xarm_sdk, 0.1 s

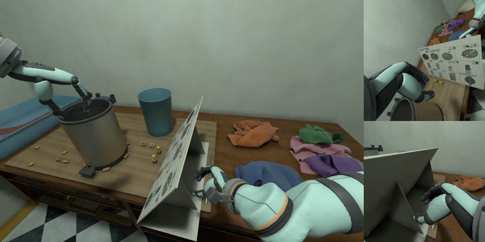R 406 61 963, -2 69 -72, 100 2 -1, 34, tips 13 16 105, 18 63 105, 4 63 105. L 380 332 1185, 0 1 -100, -87 50 0, 24, tips 12 -21 104, 18 -57 106, 3 -57 105. Base. Camera 182 26 1334, 79 24 -56, 26 -96 -5
right.set_servo_cartesian([406.2, 61.3, 963.2, -179.5, -43.8, 90.7])
right.set_gripper_position(362)
right.move_thumb(12.6, 16.1, 104.5)
right.move_index(17.7, 62.9, 105.5)
right.move_middle(3.7, 63.1, 105.2)
left.set_servo_cartesian([379.9, 332.2, 1185.0, 179.9, 0.3, -120.1])
left.set_gripper_position(256)
left.move_thumb(12.2, -20.6, 104.1)
left.move_index(17.8, -57.4, 105.6)
left.move_middle(3.4, -57.5, 105.3)
base.move(0.0, 0.0, 0.0)

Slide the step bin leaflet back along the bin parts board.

right.set_servo_cartesian([403.7, 77.3, 946.2, -179.5, -47.3, 90.8])
right.set_gripper_position(359)
right.move_thumb(12.6, 15.8, 104.5)
right.move_index(17.8, 63.1, 105.5)
right.move_middle(3.7, 63.3, 105.3)
left.set_servo_cartesian([380.1, 331.9, 1185.0, 179.9, 0.3, -120.1])
left.set_gripper_position(259)
left.move_thumb(12.3, -19.9, 104.1)
left.move_index(17.8, -58.2, 105.6)
left.move_middle(3.4, -57.5, 105.2)
base.move(0.0, -0.2, 0.0)
